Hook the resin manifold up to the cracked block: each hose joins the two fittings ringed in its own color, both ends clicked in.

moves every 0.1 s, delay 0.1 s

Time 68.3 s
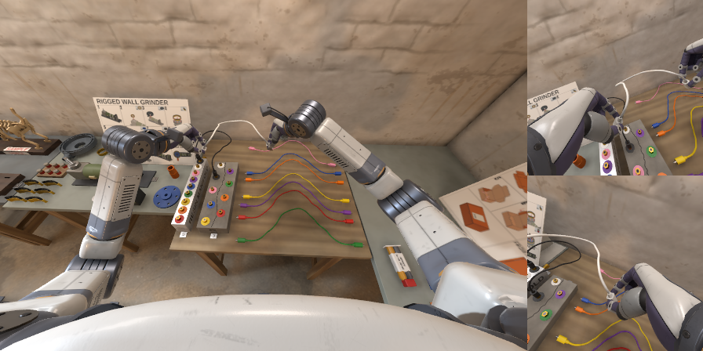C552 R503611373458591502503499600003t515533624i516559626m507545563r490543556l478542551e585600303 L448606359542589519497522402002t515465624i516440625m507455563r489457556l478459551e401622268 E500552

R448487521501500515500t501514495i502486495 L475501513487503485500
R446491518501500516500t501515495i502484494m500500499 L475502516487502485500
R445496514500500516500t502517494i503482493 L474506520488502484500
R444503511500501517500t502518494 L474512522490501483500
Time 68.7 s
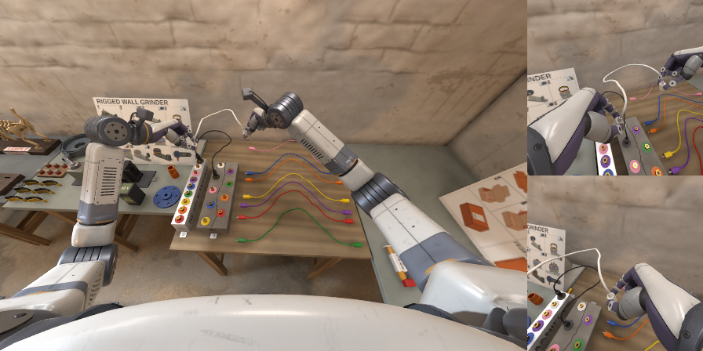C552 R481606381440580502503500600002t515534624i516558626m507545563r490543556l478542551e569600307 L439607365560580502496505400002t515465624i516440625m507455563r489457556l478459551e400618273 E500552

R446515507501501517500e464514495 L475522524494500483500
R450527503501501515500i503482493 L477530524497500486500
R459540501501500511500 L481537521499500490500
R468548501500500507500 L487539517500500495500t504482494
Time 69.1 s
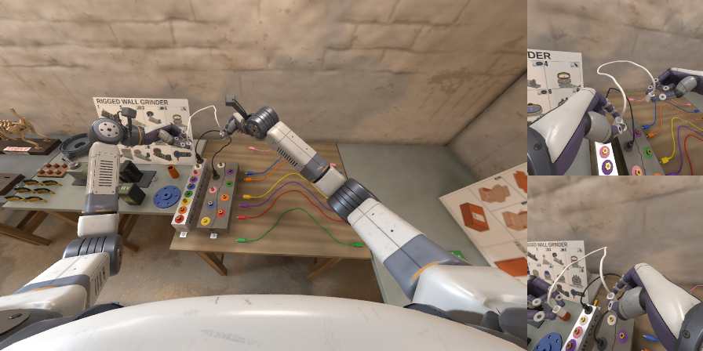C552 R459617383424565503504500600002t515534624i516558626m507545563r490543556l478542551e556606304 L430619375576565496496500400002t515465624i516440625m507455563r489457556l478459551e403618276 E500552

R480553500e488509492 L492540510
R491550500e496506495 L496536505
R499543500e499506496 L499531501
R501535499t502515495i503484494e499505496 L500524500
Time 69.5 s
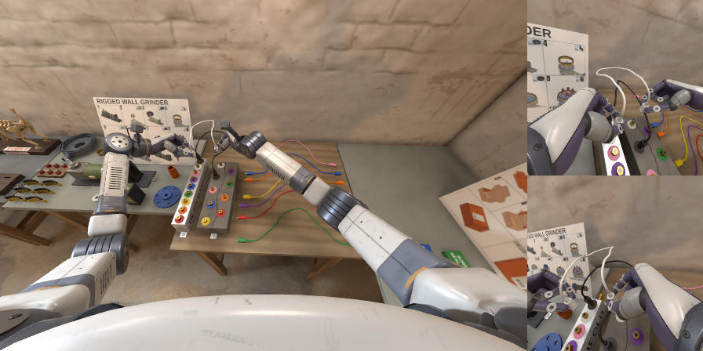C552 R455634383423564503504501600002t515534624i516558626m507545563r490543556l478542551e552609301 L428631377576565496496500400002t517465624i516441625m507455563r489457556l478459551e405620276 E500552

R500524499t502509497i502490496e501500499 L500517500
R500517500t501508498i502490497e501499501 L500512500
R500509500e500499501 L500507500
R501505500 L500503500
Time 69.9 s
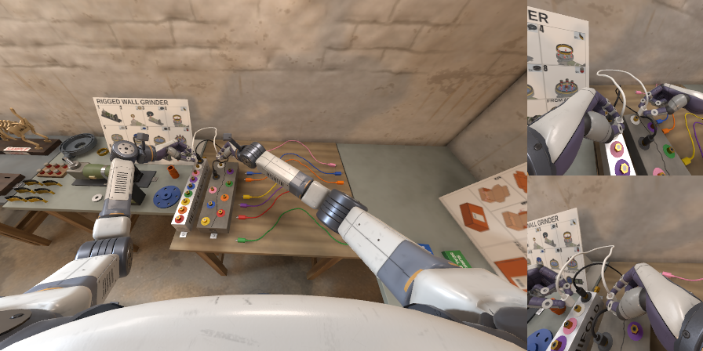C552 R454642383423564503504500600003t515533624i516558626m507545562r490543556l478542551e552610301 L428637377576565497496500400002t517465624i516441625m507455563r489457556l478459551e406621275 E500552

hold
hold
L500500500500500499500
Lt501482493
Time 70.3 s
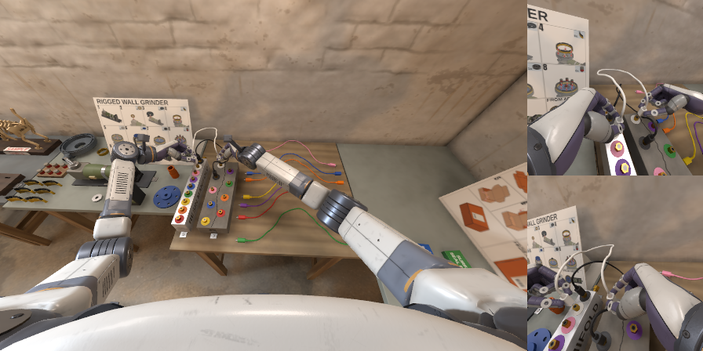C552 R455642383423564503504500600003t515533624i516558626m507545562r490543556l478542551e552610301 L428637377576564497496500400002t517465624i516441625m507455563r489457556l478459551e406621276 E500552

L500500500
R500502501501500500500t501510497i501489496 L500501500502500501500t501480492i503519492
R500505501502501502500 L500503499504500502500i503520492
R500507501 L499505499504500502500t502480492
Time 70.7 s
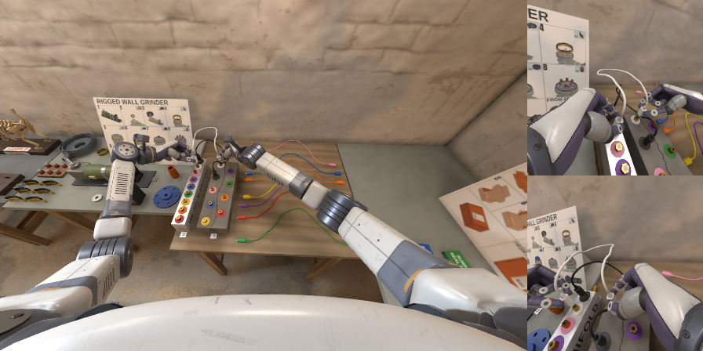C552 R455643384423564504504499600003t515533624i516558626m507545562r490543556l478542551e551610300 L428638377576565498496502400002t516464624i517440625m507455563r489457556l478459551e407621275 E500552

R500506500501500501500 L499505499
R499505500 L500505500
R499506500 L500505500
R500506500 L500505500
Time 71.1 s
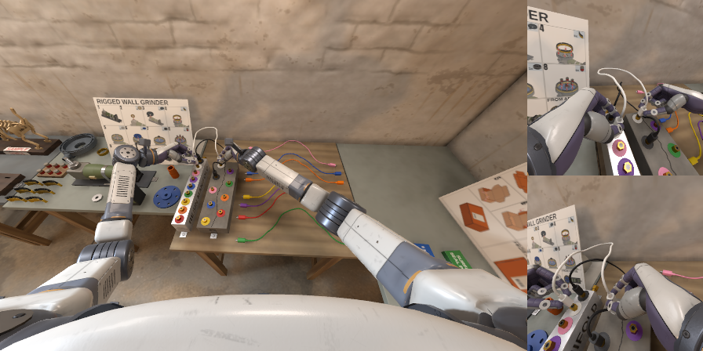C552 R454645384422563504504498600003t515533624i516558625m507545562r490543556l478542551e551611300 L428640377575566500496504400002t516464624i518440625m507455563r489457556l478459551e407622274 E500552

R500505500e501499502 L500504500
Rt500512496i502488496e502498502 L500504500
Rt500514496i502486495
Rt501516495i503484494 L500503501
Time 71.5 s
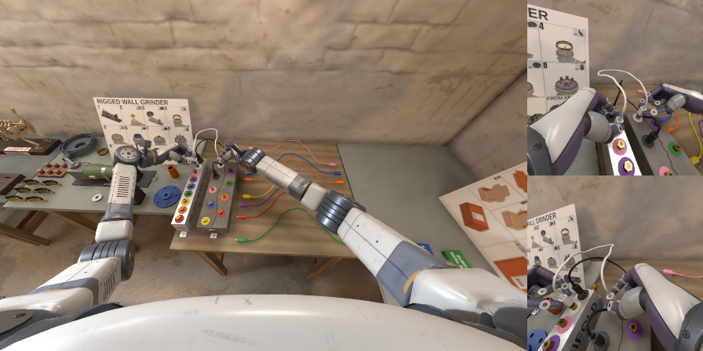C552 R454645384422562505504498600003t516533624i516558625m507545562r490543556l478542551e551610301 L428640377575566500496504400001t517464624i518440625m507455563r489457556l478459551e407622274 E500552

R500504500t501518494i503482493
Rt501520493i503480492
Rt502525490i505475489 Lt501477491i502524490
R500507500500498500500t502527489i505473487 L500505500500498500500t502474489i503526488
